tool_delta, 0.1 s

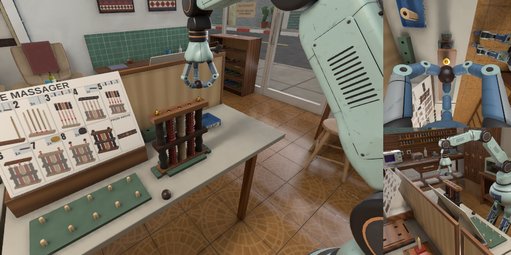R 19 240 658, 0 100 -2, 16 -2 -99, 26, tips 0 -22 131, 18 10 132, -18 10 132. Base. Camera 1360, -1 53 85, 100 2 0

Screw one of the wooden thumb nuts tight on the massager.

R500499516501500498485t500506497i493495496m509494494 B500500500
